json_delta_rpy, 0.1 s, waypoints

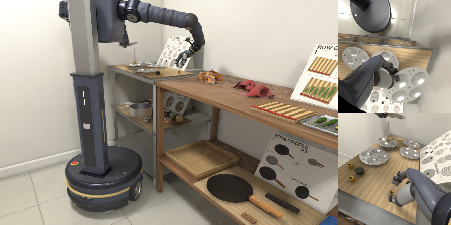R 412 -423 918, -34 26 -91, 60 80 0, 32, tips 15 23 124, 24 70 125, 7 70 125, -10 40 66, -21 39 60. L 491 42 1050, 89 8 -45, 45 4 89, 0, tips 16 -40 124, 22 -53 125, 7 -51 124, -10 -43 56, -22 -42 51. Base. Camera -1332 -841 1168, 91 26 -33, 28 -96 2

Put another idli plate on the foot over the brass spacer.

{"right": {"position": {"x": 0.0, "y": 0.3, "z": 0.0}, "rotation": {"roll": 0.0, "pitch": -0.1, "yaw": 0.2}, "grip": 0.34, "thumb": {"thumb_x": 0.1, "thumb_y": -0.1, "thumb_z": 0.0}, "index": {"index_x": 0.0, "index_y": 0.4, "index_z": 0.0}, "middle": {"middle_x": 0.0, "middle_y": -0.9, "middle_z": -0.1}, "ring": {"ring_x": 0.0, "ring_y": 0.0, "ring_z": -0.6}, "little": {"little_x": -0.5, "little_y": 0.9, "little_z": -0.8}}, "left": {"position": {"x": -1.2, "y": 0.3, "z": 0.1}, "rotation": {"roll": 3.2, "pitch": -0.4, "yaw": -0.8}, "thumb": {"thumb_x": 4.6, "thumb_y": -36.7, "thumb_z": -21.9}, "index": {"index_x": -2.7, "index_y": 19.8, "index_z": -9.9}, "middle": {"middle_x": -2.3, "middle_y": 16.4, "middle_z": -10.2}, "ring": {"ring_x": -0.3, "ring_y": 0.7, "ring_z": 0.5}, "little": {"little_x": 0.5, "little_y": 0.3, "little_z": 0.4}}, "base": {"forward": 1.1, "left": 0.0, "turn_left": 0.0}}
